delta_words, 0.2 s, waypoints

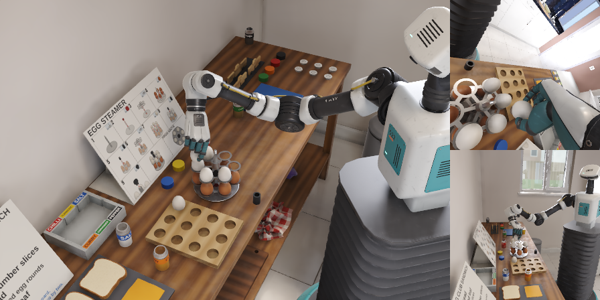R -101 1078 1188, -21 98 -5, 25 0 -97, 22, tips 15 21 124, 15 72 125, 7 45 62, -10 42 56, -22 42 51. Base. Camera 1268, -1 67 74, 100 1 0

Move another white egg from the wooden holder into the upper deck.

R right 32 up 23 away 48 tipaway 0 close 15t501515497i501486497m500500500r500499501l501500500 B500500500
